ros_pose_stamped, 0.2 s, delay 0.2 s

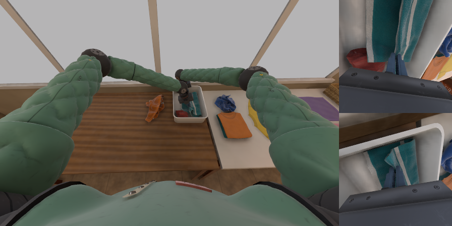R 934 -167 69, 1 -39 -92, -3 -92 38, 5. L 765 -163 81, 1 -38 -92, -3 -92 38, 5. Base. Head 0 52. Camera 145 -1 795, 61 0 -80, 0 -100 0
right_pose: {position: {x: 0.9339, y: -0.1673, z: 0.0690}, orientation: {x: 0.980, y: -0.014, z: 0.008, w: 0.196}}
right_gripper: {position: 0.0054}
left_pose: {position: {x: 0.7648, y: -0.1626, z: 0.0805}, orientation: {x: 0.981, y: -0.011, z: 0.007, w: 0.196}}
left_gripper: {position: 0.0047}
base: {forward: 0.0000, left: 0.0000, turn_left: 0.000}
head: {pan: 0.000, tilt: 0.908}

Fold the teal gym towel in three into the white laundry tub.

right_pose: {position: {x: 0.9328, y: -0.1405, z: 0.0494}, orientation: {x: 0.989, y: -0.017, z: 0.009, w: 0.145}}
right_gripper: {position: 0.0045}
left_pose: {position: {x: 0.7637, y: -0.1352, z: 0.0665}, orientation: {x: 0.989, y: -0.016, z: 0.005, w: 0.148}}
left_gripper: {position: 0.0000}
base: {forward: 0.0000, left: 0.0001, turn_left: 0.000}
head: {pan: 0.002, tilt: 0.907}
